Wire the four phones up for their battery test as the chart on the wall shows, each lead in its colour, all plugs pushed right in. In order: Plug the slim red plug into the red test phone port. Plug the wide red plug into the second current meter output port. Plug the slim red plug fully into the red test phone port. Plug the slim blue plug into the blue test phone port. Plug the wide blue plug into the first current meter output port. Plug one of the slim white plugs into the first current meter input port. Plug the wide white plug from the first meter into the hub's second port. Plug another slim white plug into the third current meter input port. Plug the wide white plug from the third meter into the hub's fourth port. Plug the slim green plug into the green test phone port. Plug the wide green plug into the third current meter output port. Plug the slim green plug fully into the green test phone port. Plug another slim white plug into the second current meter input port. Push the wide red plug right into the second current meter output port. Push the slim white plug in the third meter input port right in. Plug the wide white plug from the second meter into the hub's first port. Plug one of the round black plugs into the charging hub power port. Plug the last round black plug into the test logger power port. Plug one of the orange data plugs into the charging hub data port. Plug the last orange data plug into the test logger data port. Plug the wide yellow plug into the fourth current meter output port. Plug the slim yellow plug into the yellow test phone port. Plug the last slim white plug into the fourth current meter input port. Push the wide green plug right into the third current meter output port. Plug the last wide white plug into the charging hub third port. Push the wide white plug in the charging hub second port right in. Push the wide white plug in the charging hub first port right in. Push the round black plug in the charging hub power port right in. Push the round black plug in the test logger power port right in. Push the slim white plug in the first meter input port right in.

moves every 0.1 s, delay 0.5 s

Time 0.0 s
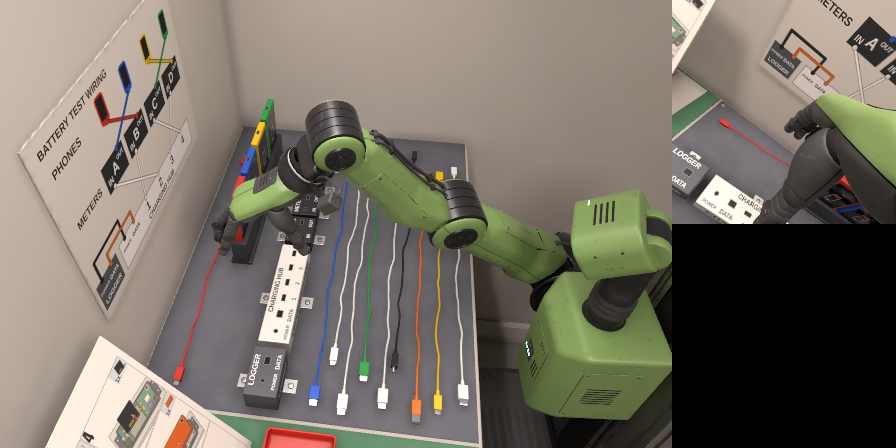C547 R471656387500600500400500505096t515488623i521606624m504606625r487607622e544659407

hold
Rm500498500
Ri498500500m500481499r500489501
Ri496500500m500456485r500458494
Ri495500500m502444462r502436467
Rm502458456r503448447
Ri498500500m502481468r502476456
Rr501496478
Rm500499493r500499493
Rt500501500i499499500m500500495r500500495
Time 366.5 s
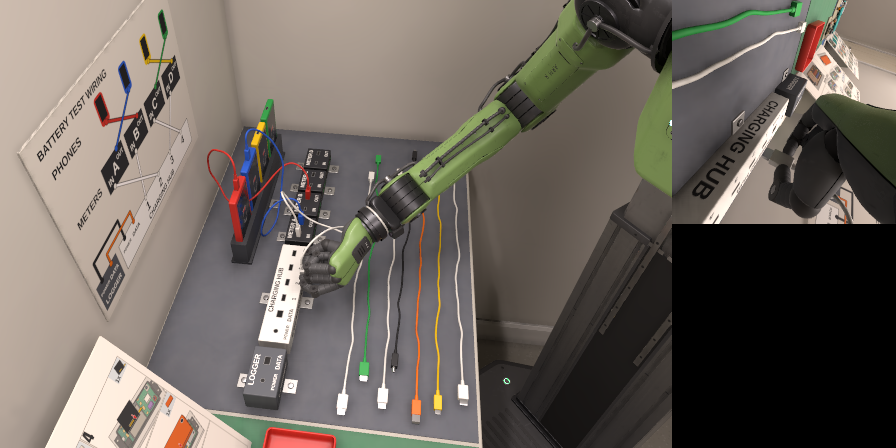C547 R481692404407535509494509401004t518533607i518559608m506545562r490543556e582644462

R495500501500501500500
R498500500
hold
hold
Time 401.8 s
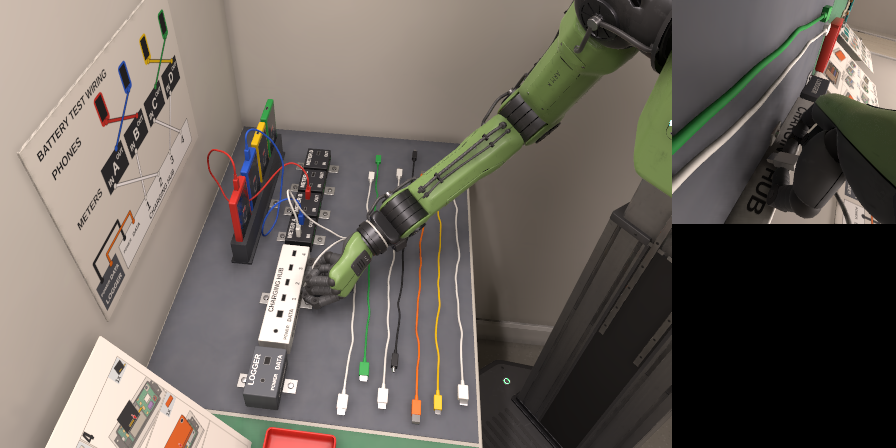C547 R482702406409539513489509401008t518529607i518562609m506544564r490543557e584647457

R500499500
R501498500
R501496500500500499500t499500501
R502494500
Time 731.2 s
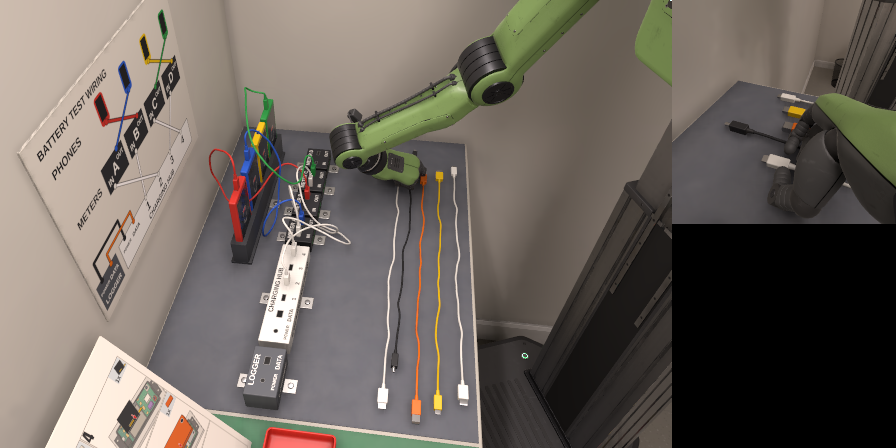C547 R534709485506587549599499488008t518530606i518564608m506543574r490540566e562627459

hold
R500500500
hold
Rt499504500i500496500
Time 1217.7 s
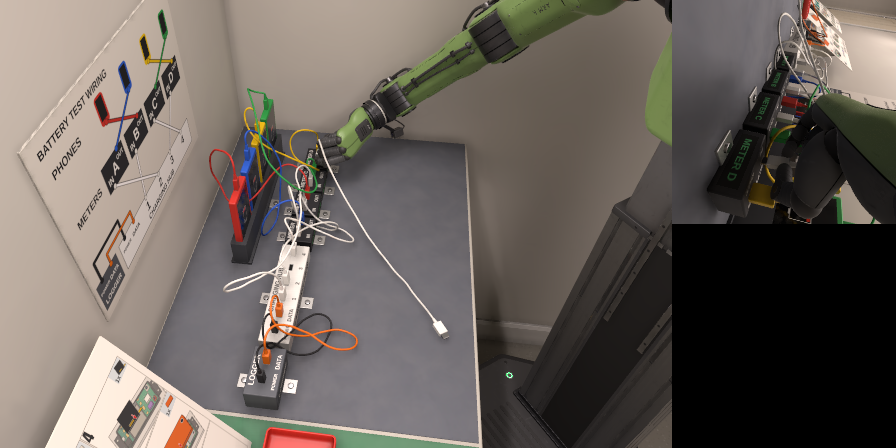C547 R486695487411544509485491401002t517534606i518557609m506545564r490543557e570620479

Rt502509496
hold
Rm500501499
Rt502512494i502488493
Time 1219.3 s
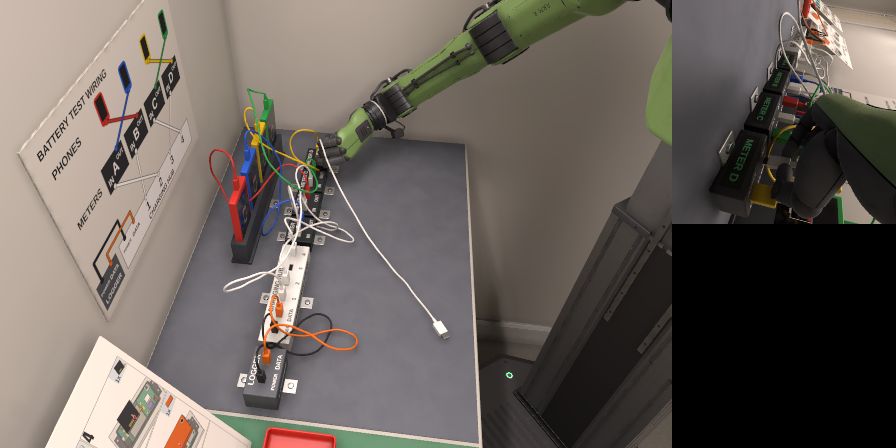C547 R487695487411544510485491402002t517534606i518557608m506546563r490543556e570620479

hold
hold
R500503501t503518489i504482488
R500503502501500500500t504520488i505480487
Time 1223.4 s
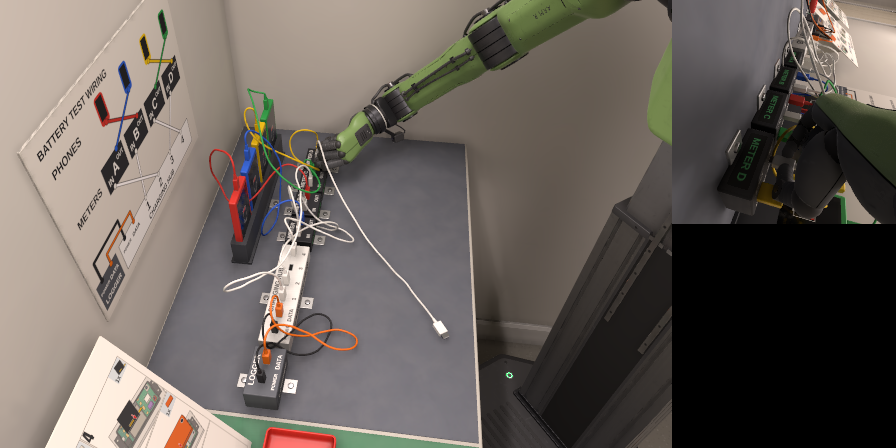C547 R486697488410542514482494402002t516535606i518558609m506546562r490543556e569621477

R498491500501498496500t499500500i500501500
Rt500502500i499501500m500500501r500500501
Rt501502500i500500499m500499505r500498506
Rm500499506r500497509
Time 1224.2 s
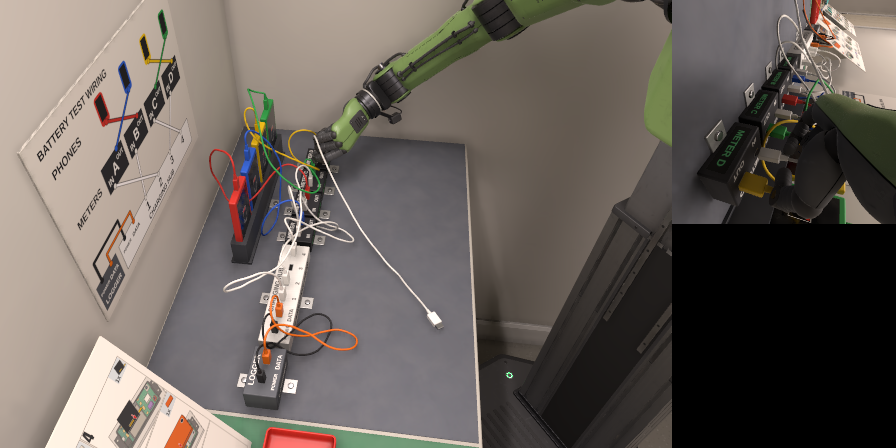C547 R485693488415552511487499401009t516530606i518563609m506546563r490543556e571612486

Rr500500498
Rr500500496
Rm500500501
hold
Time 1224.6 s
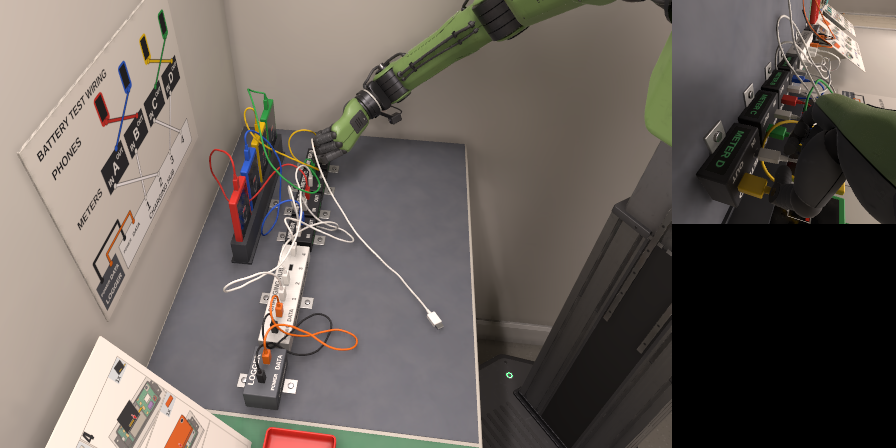C547 R485693488415552511487499401007t517532606i518563608m506545570r490539567e571612486

R500499499
R500498498500499500500
R500498498
R499499498
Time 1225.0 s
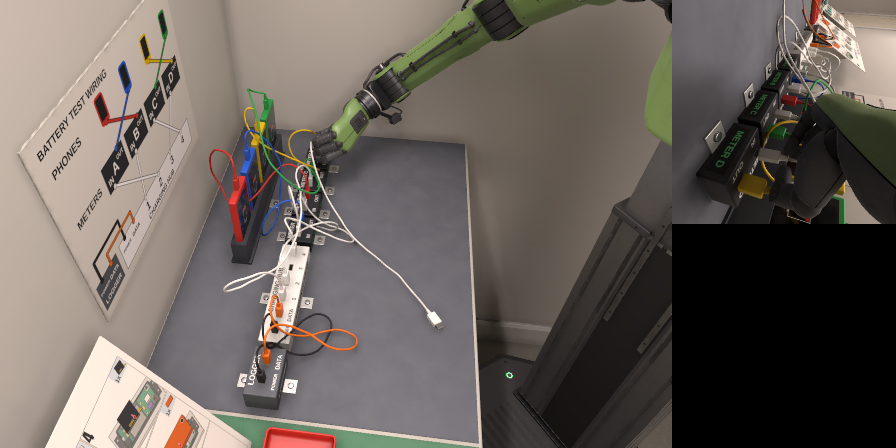C547 R486693488415552511487499401006t517532606i518562608m506544574r490540568e571612486

R499499499
hold
hold
Ri500499500
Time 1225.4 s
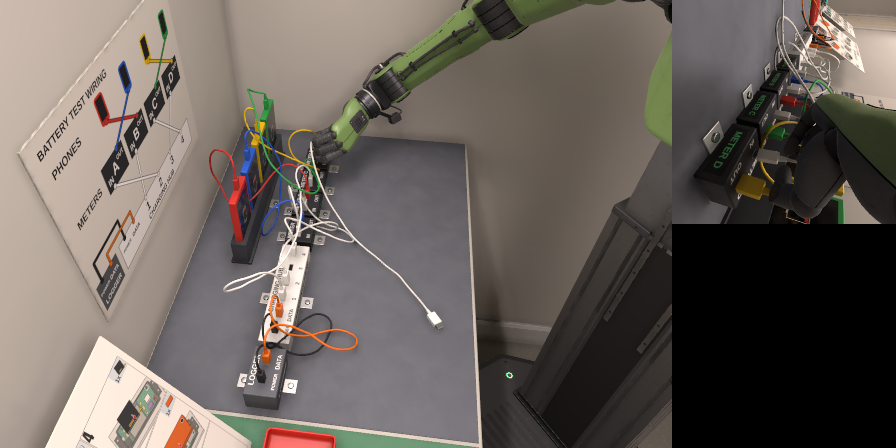C547 R485692488415552510488499401006t517532606i518562608m506543574r490540566e571612486

Rt500504500i500495500
hold
Ri500495500
Rt500502501i500495500
Ri501495500
Rt500497500i501495499
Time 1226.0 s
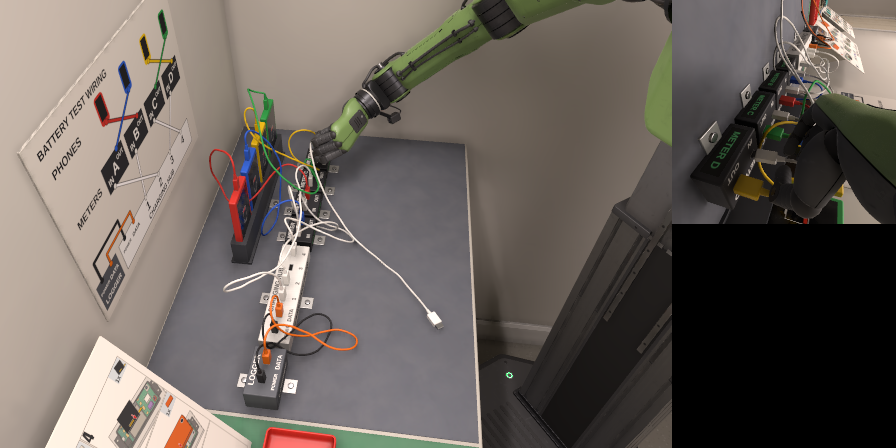C547 R485692487415552510488499401006t517532606i518562608m506543574r490540566e571612487

Ri501495499
Ri500495499
Ri500496499
Rt500502499i500499499
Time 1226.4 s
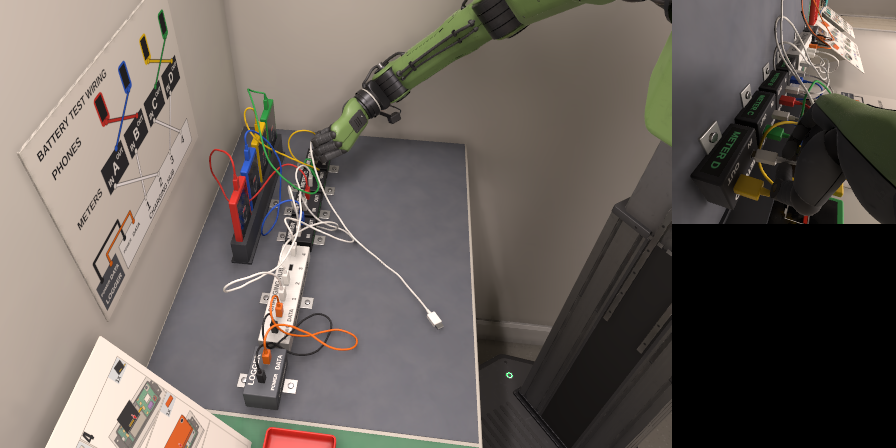C547 R485692488415552510488499401000t517536606i518557608m506543574r490540566e571612487

Rt501506498i501496498m500500498r500500498
Rt501510496i501493495m500500497r500500497
Rt502512495i502490494m500500497
R501500499t502512494i502490493m500500497r500500497
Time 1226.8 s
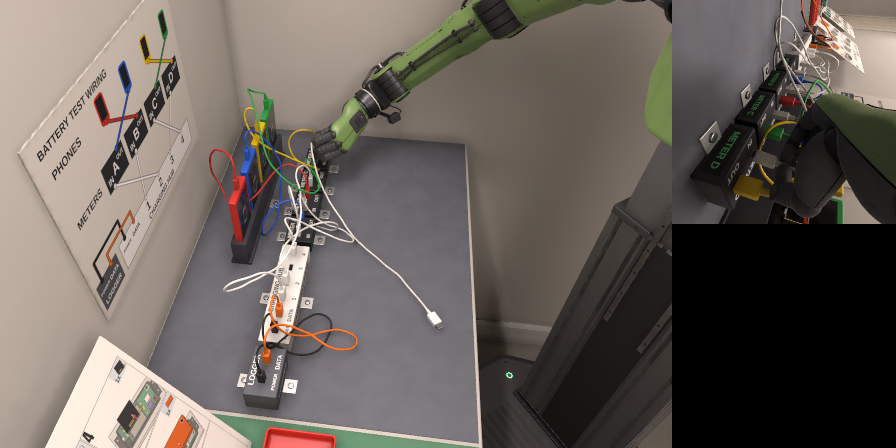C547 R485692487415552510488499401000t517533606i519551608m506543574r490540566e571612486

R501501499t501511495i501491494m500500497r500500497
R502501499m500500497
R502501499m500500497r500500497
R501501499i502493495m500500497
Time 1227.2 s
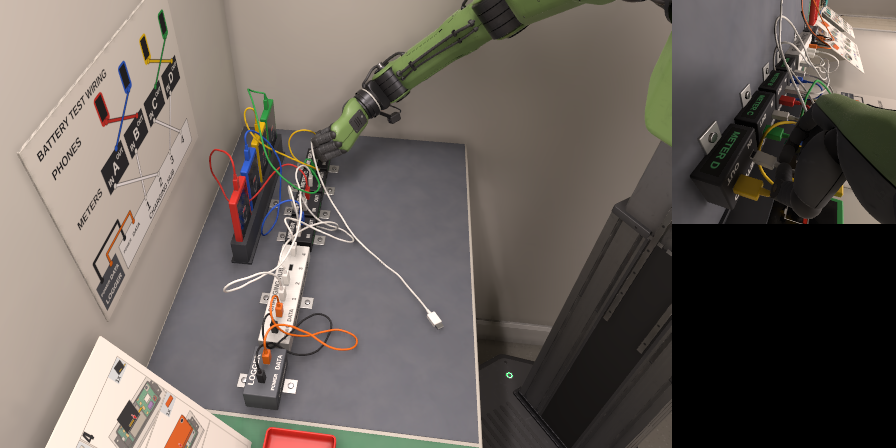C547 R485692487415552510488499401000t517535606i520550607m506544573r490540565e571612487

R501502499m500500497r500501497
Rm500500497r500501497
R501502500500501500500t501506497i501497497m500500497
R500502500t501501500i500501500m500500497r500501497
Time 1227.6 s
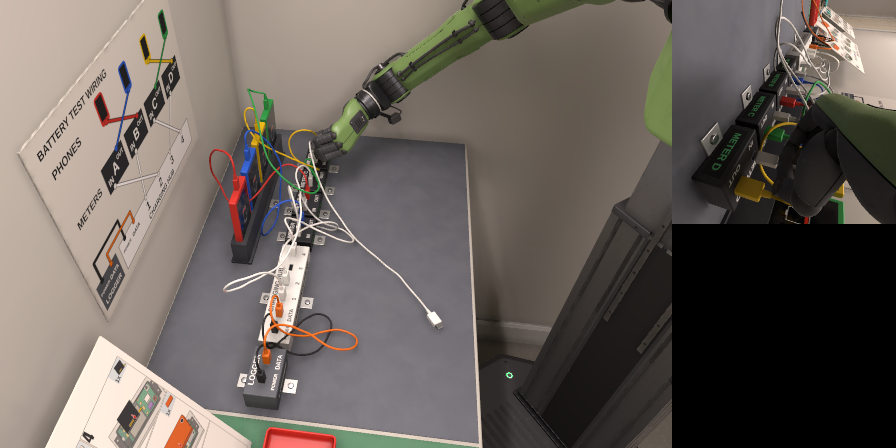C547 R485692487415552510488499401000t517538606i520548607m506544569r490540561e571612486

Ri500501500m500501499r500501500
Rm500501502r500501502
Rt500501499m500500504r500500503
Rr500499503
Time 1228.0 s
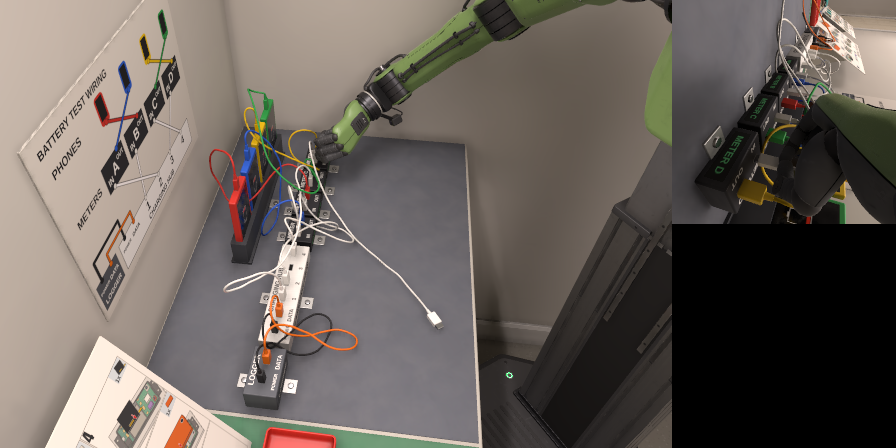C547 R486693487415552510488499401000t517538606i520548607m507544565r490541558e572612486

R500498500m500500503
R500494500e500494500
R500492500m500500501r500500501e500492500
R501495499e501494500
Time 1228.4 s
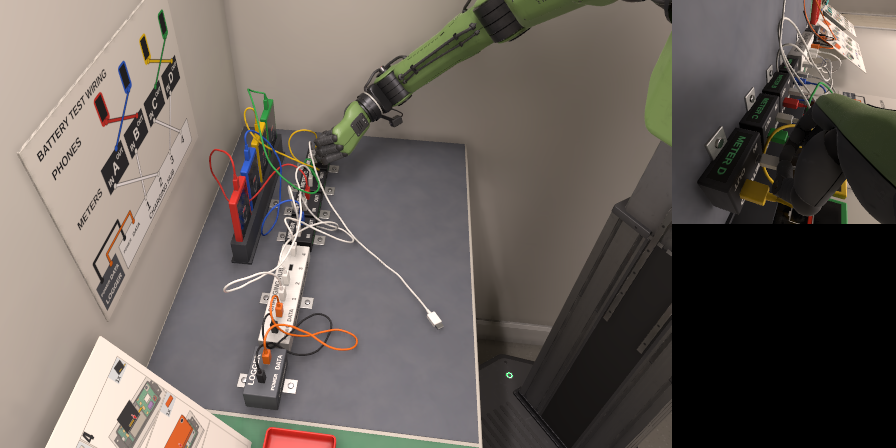C547 R486693487415552511487499401000t517538606i520550607m507544563r490542557e572613486

R501499499t501502499i500498499
hold
hold
R500499500500499502500t500502500i500499500m500500501
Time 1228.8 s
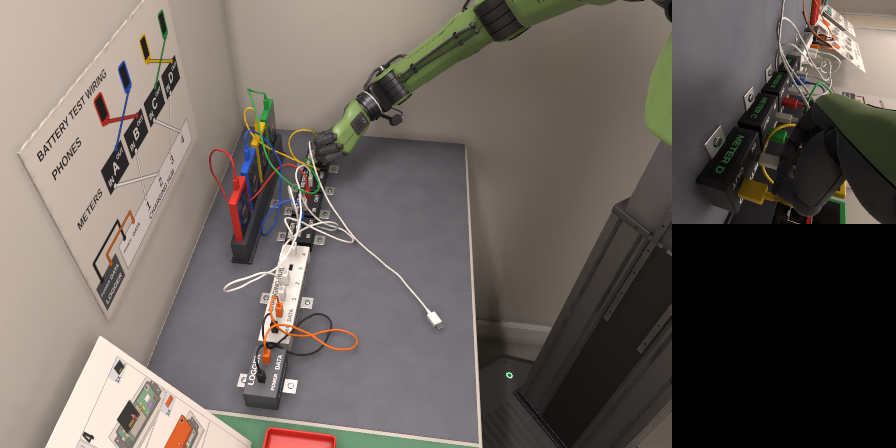C547 R486693487415552510487499401000t517538606i520550607m507544567r490541560e572612486

R501499500500498504500t501500500i499503500m500500502r500499502
R501500499500498505500t500497501i499507501m500500505r500499505
R501500499501498505500t500496500i499509500m500500505r500499505
R500500500501499505500m500499504
R500500500500499505500m499500502
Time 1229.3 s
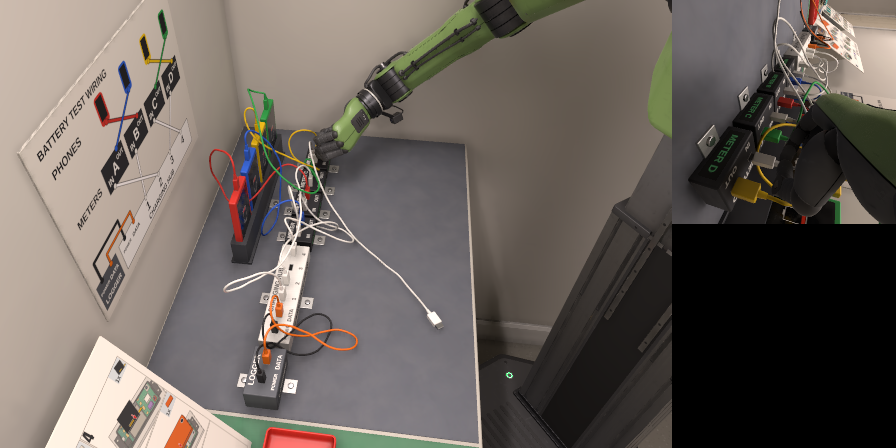C547 R486691487415552511487499401000t517538606i519550607m507544568r490541560e572611486

Rr500500501
hold
hold
R498499500
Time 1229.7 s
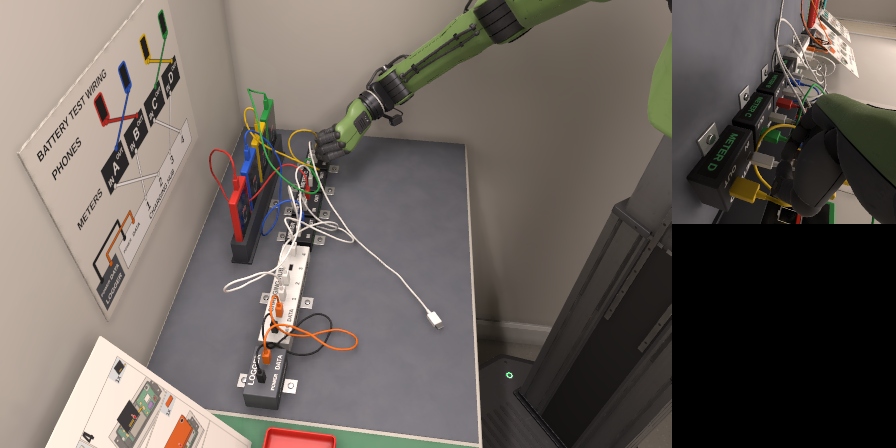C547 R486691487412546508490499401000t518536606i519556608m507544572r490540564e571613484

R496499500500501501500
R496500501
R497501501501502500500
R497501501
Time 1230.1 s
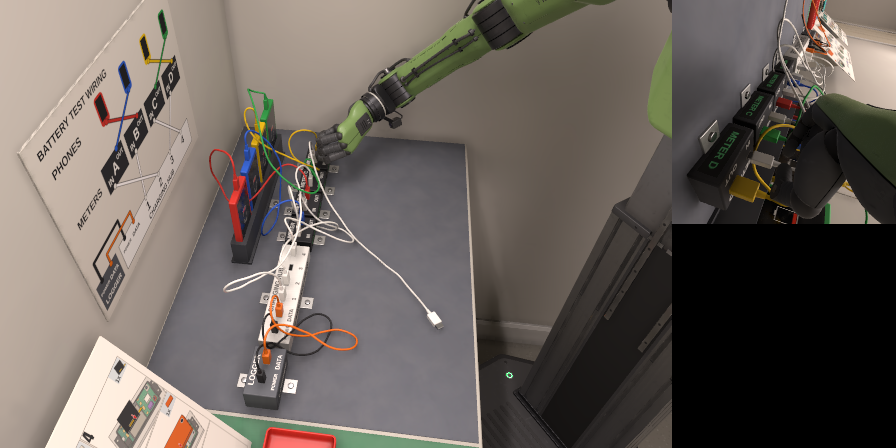C547 R486691487410542508491498400002t517534606i518559607m506544574r490540566e571615482

R497501500500501500500
hold
hold
R500500500500500500500
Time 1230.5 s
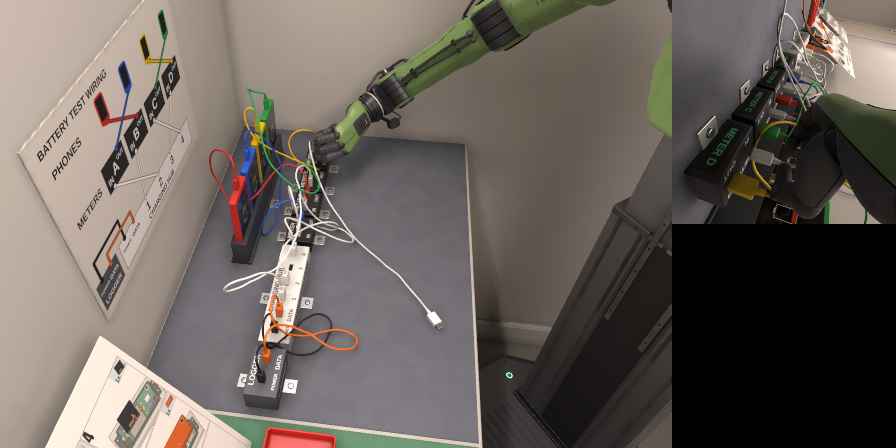C547 R485691487410542509489499401002t517534606i518560607m506544574r490540566e570615482

Rt501500501
Rt500504501i500496501
Rt500505500
Ri500495500
Ri501494499
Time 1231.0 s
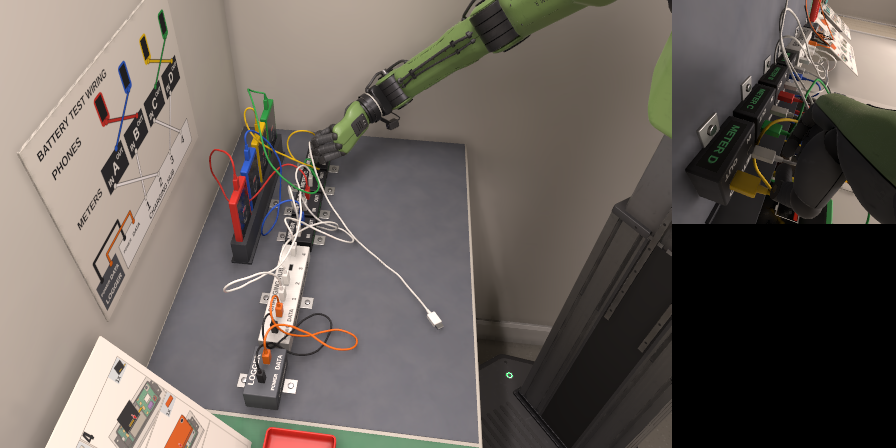C547 R484691488410542511488499401002t517534606i518559607m506544574r490540566e570615481

Ri501494499
Ri501495499
Ri500498499
Rt501506496i501494496m500500498r500500498
Rt502510494i502490494m500500497r500500497
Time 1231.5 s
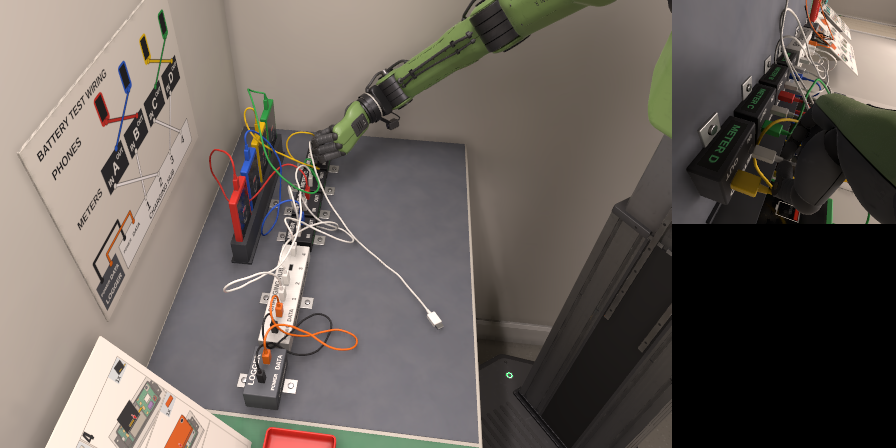C547 R484691488410542511488499401000t517538606i519556608m506543574r490540566e570615481

Rt502512493i502489493
Rm500500497r500500497
Rm500500497r500500497
Rm500500497
R502501500m500500497r500500497
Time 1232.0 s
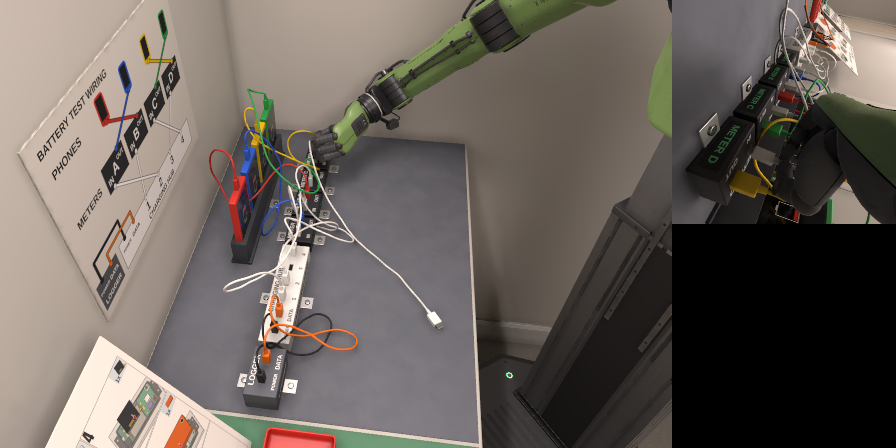C547 R484691487410542511488499401000t517538607i519552608m506543573r490540566e570615481

R503501500
R503502500m501500497r500501497
R503503500
R503504501m500500497r500501498
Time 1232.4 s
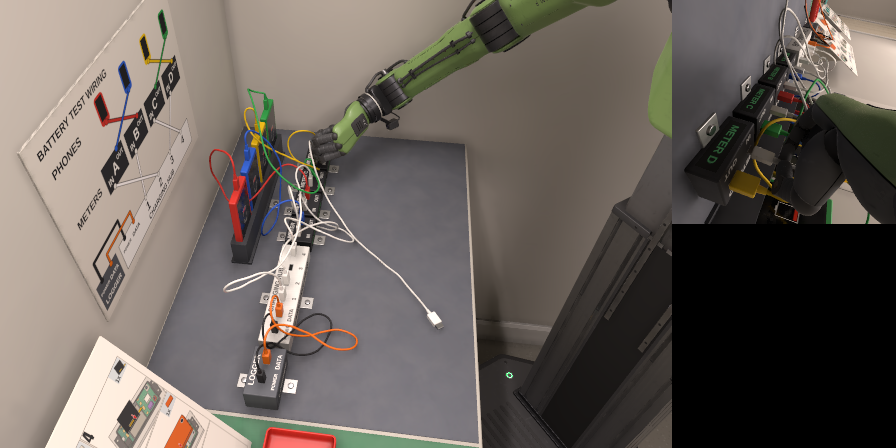C547 R484691487410542510488499401000t518538607i520552608m506544569r490540562e570615481

R502505501500501500500
R502506502500502500500
Rm500501499r500501499
hold
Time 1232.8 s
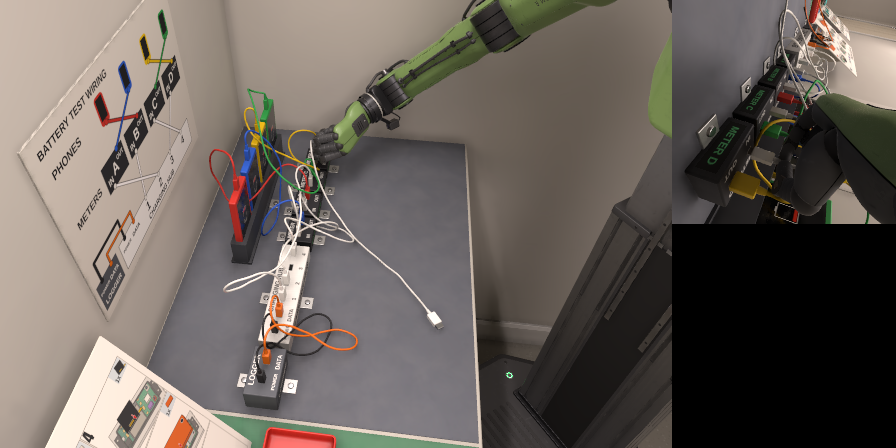C547 R484691487410542510488499401000t517538607i520552609m506544566r490541559e570615481

hold
hold
R502504501
R503505502
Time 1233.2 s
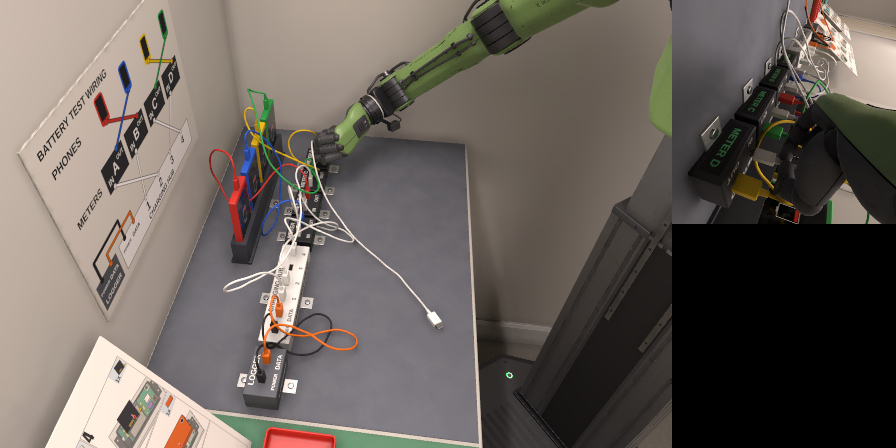C547 R485692487410541511487499401000t516539606i520553609m506544563r490542557e570616481

R503506502501501500500
R503507503501502500500
R503508503
R503508503500502499500
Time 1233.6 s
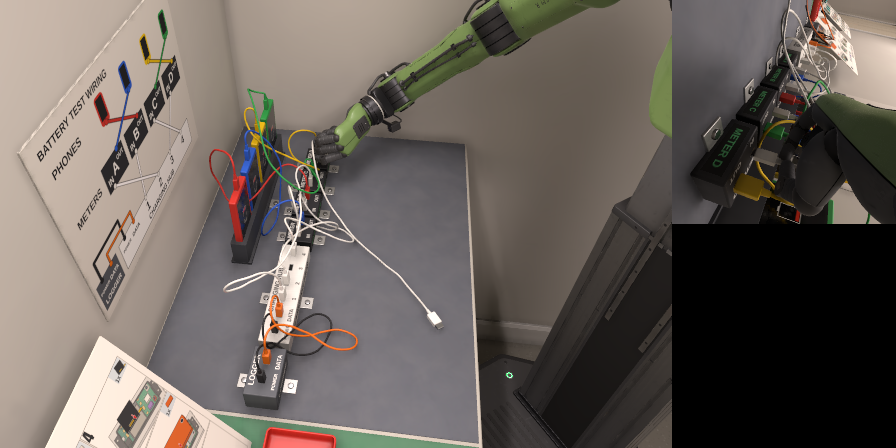C547 R485692487410541511487499401000t515539606i520553609m506545563r490542556e570616480

R503507503
R503507503
R503507503501502499500
hold
